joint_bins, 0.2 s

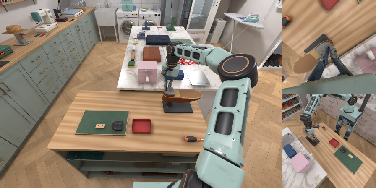R joints 33 64 62 69 -55 76 -130, 648 -34 203, 0 -1 -100, 41 91 0, 8. Torso joints 446. Base. Camera 1 136 766, 72 1 -69, 2 -100 0

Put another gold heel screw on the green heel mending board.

130 128 133 128 125 132 129 0 127 128 128 128
